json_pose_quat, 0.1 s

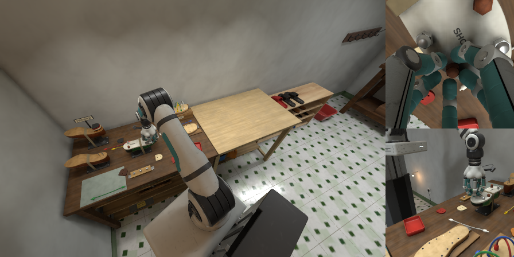R 676 -78 132, 0 1 -100, -25 -97 -1, 22, tips 0 -19 146, 20 -12 149, 11 15 147, -11 15 147, -18 -5 146. Base. Camera -1 134 978, 49 -45 -75, -68 -74 0
{"arm": {"position": [0.676, -0.078, 0.132], "rotation": [0.003, -0.992, 0.125, -0.002], "gripper": 0.022, "thumb": [0.000, -0.019, 0.146], "index": [0.020, -0.012, 0.149], "middle": [0.011, 0.015, 0.147], "ring": [-0.011, 0.015, 0.147], "little": [-0.018, -0.005, 0.146]}, "base": [0.000, 0.000, 0.000]}

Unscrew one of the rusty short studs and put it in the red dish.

{"arm": {"position": [0.675, -0.080, 0.126], "rotation": [0.001, -0.940, 0.341, 0.004], "thumb": [0.000, -0.018, 0.146], "index": [0.027, -0.008, 0.151], "middle": [0.011, 0.016, 0.147]}, "base": [0.000, 0.000, -0.001]}
